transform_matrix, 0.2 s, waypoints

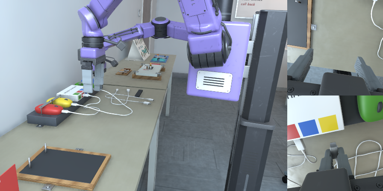R 589 -79 68, 2 0 -100, 13 -99 0, 15. L 414 274 193, 0 0 -100, 15 -99 0, 92. Base. Camera 22 977 413, 29 -91 -30, -95 -31 4
right matrix: 0.992 0.128 0.020 0.589 0.128 -0.992 0.003 -0.079 0.020 -0.001 -1.000 0.068; gripper: 0.015
left matrix: 0.988 0.153 -0.001 0.414 0.153 -0.988 0.000 0.274 -0.001 0.000 -1.000 0.193; gripper: 0.092
base: 0.000 0.000 0.000

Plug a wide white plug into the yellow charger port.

right matrix: 0.989 0.147 0.030 0.596 0.147 -0.989 0.006 -0.080 0.031 -0.001 -1.000 0.058; gripper: 0.000
